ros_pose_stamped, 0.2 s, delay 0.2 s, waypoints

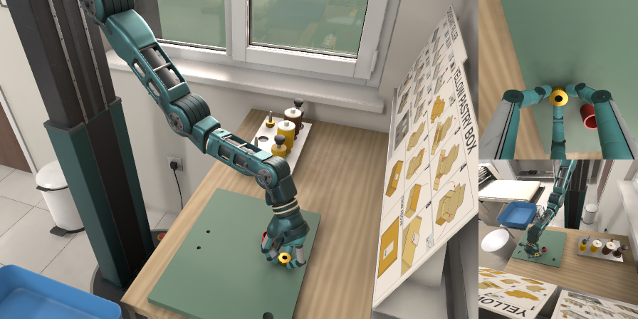R 633 -141 36, 0 0 -100, -86 50 0, 27, tips 0 -21 152, 19 11 152, -19 11 152. Base. Camera 793 -720 810, -35 71 -61, 90 44 -1
pose: {position: {x: 0.6328, y: -0.1408, z: 0.0359}, orientation: {x: 0.498, y: -0.867, z: 0.000, w: 0.002}}
gripper: {position: 0.0274}
thumb: {thumb_x: 0.0000, thumb_y: -0.0214, thumb_z: 0.1521}
index: {index_x: 0.0193, index_y: 0.0111, index_z: 0.1522}
middle: {middle_x: -0.0193, middle_y: 0.0111, middle_z: 0.1523}
base: {forward: 0.0000, left: 0.0000, turn_left: 0.000}

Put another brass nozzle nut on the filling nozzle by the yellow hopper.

pose: {position: {x: 0.6331, y: -0.1409, z: 0.0607}, orientation: {x: 0.498, y: -0.867, z: 0.000, w: 0.002}}
gripper: {position: 0.0133}
thumb: {thumb_x: 0.0000, thumb_y: -0.0066, thumb_z: 0.1453}
index: {index_x: 0.0006, index_y: 0.0006, index_z: 0.1423}
middle: {middle_x: -0.0006, middle_y: 0.0006, middle_z: 0.1423}
base: {forward: 0.0001, left: 0.0000, turn_left: 0.000}
